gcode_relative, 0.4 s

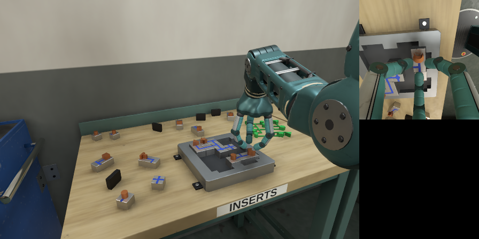R 465 -102 86, 0 3 -100, -87 49 1, 24, tips 0 -21 152, 18 10 152, -16 9 151. Base. Camera 15 224 366, 90 -24 -36, -27 -96 -5

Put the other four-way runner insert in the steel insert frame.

G91 G1 X-2.1 Y70.3 Z0.7 A-0.6 B0.1 C1.5 S65.8
M100 (thumb) 0.0 -16.8 -0.3
M100 (index) 14.1 8.8 -0.4
M100 (middle) -15.0 7.9 0.7
